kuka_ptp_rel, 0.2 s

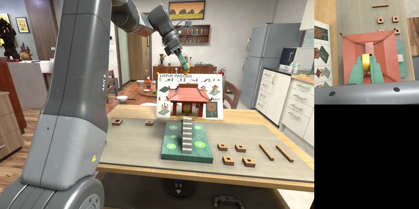R joints 6 36 54 -30 87 -94, 623 -226 1215, -1 -50 -86, -100 2 1, 11. Torso joints 473. Base. Camera -97 -183 1299, 93 11 -34, 11 -99 0

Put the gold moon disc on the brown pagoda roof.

PTP_REL {A1 1.31, A2 -0.42, A3 2.44, A4 -0.03, A5 -2.40, A6 -0.12}
GRIP(0.0)
